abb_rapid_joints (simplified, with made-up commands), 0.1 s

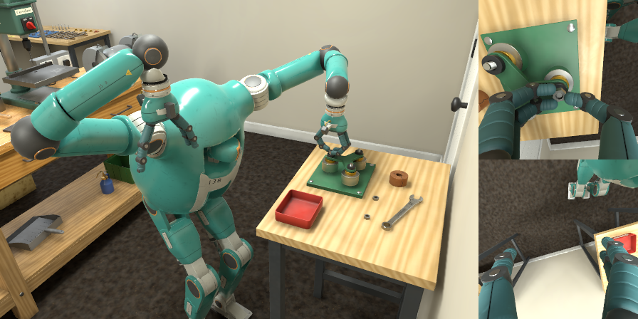R joints 170 103 -95 123 137 -115 -28, 280 -299 1161, 0 0 -100, 0 100 0, 126, tips 0 -75 146, 12 74 147, -12 74 147. L joints 101 97 -66 131 -75 88 -117, 380 288 936, -1 1 -100, -100 -7 1, 9, tips 0 17 129, 12 -11 131, -12 -8 131. Torso joints 402. Base. Camera 957 -748 1591, -61 62 -50, 73 68 -5
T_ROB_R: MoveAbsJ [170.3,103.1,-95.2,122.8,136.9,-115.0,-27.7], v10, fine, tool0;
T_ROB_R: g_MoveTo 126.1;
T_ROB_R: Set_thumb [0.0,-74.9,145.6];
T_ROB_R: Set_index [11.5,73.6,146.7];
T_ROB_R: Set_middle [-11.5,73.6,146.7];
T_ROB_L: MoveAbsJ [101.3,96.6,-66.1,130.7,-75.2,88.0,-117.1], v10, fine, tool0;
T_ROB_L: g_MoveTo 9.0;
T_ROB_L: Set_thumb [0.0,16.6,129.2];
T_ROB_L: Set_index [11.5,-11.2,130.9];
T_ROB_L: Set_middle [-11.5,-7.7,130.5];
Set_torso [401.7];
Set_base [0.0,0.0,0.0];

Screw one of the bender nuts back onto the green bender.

T_ROB_R: MoveAbsJ [170.3,103.2,-95.2,122.8,136.9,-115.1,-27.7], v10, fine, tool0;
T_ROB_L: MoveAbsJ [99.1,96.4,-63.5,130.8,-75.2,88.2,-146.7], v150, fine, tool0;
T_ROB_L: g_MoveTo 0.0;
T_ROB_L: Set_thumb [0.0,11.2,126.1];
T_ROB_L: Set_index [11.5,-2.7,126.2];
T_ROB_L: Set_middle [-11.5,-3.6,128.1];
Set_base [-0.1,0.0,0.0];
